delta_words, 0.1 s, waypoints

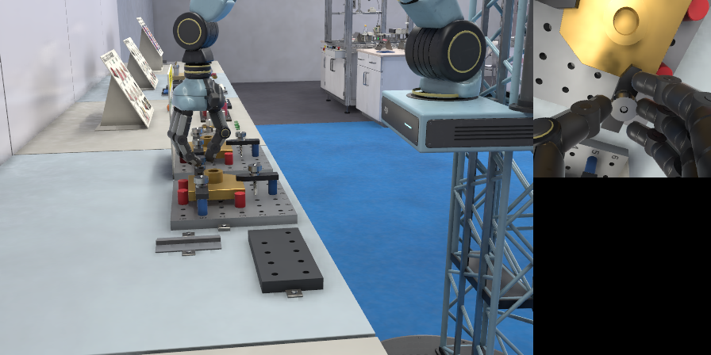R -157 326 1392, -1 100 0, -91 -1 -42, 24, tips 0 -23 176, 30 18 177, 0 24 178, -30 17 177. Base. Camera 427, 0 27 96, 100 1 0

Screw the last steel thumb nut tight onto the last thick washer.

R right 0 tipaway 0 close 14t500502499i500501500m500496499r500500500 B500500500
